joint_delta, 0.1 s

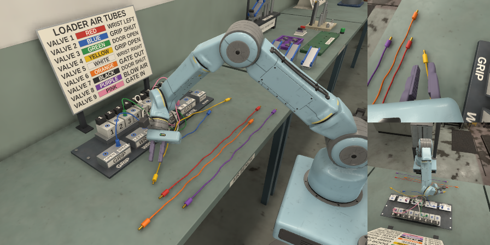R joints -13 46 -5 92 35 84 19, 569 236 904, -25 75 -61, 95 32 0, 18. Torso joints 469. Base. Camera 160 735 1472, 42 -71 -57, -87 -49 -3

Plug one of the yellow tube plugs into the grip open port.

R493502501507511488499500 B500500500
